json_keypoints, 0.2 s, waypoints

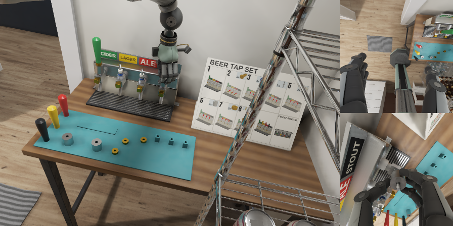R 651 -453 181, 0 0 -100, -82 -58 0, 29, tips 0 -20 144, 23 15 144, 0 26 147, -23 15 144. L 537 145 543, 0 0 -100, 0 -100 0, 126, tips 0 76 145, 23 -74 147, 0 -74 147, -23 -74 147. Base. Camera -112 -552 671, 75 5 -66, 17 -98 12
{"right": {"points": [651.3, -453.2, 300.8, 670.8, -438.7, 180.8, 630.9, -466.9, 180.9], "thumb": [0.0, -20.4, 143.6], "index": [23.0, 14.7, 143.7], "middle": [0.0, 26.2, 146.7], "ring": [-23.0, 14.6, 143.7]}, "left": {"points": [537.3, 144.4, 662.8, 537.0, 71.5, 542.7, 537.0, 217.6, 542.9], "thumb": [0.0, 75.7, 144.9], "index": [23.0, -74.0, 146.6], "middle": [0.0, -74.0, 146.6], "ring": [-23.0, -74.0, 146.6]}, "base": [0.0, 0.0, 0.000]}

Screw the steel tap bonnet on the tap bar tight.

{"right": {"points": [652.0, -455.3, 301.3, 669.0, -452.6, 181.3, 635.3, -458.4, 181.3], "thumb": [0.0, -8.5, 139.1], "index": [23.0, 13.3, 143.8], "middle": [0.0, 11.5, 142.6], "ring": [-23.0, 14.2, 144.5]}, "left": {"points": [537.1, 144.2, 663.0, 536.8, 71.3, 542.9, 536.7, 217.4, 543.0]}, "base": [0.1, 0.0, 0.000]}
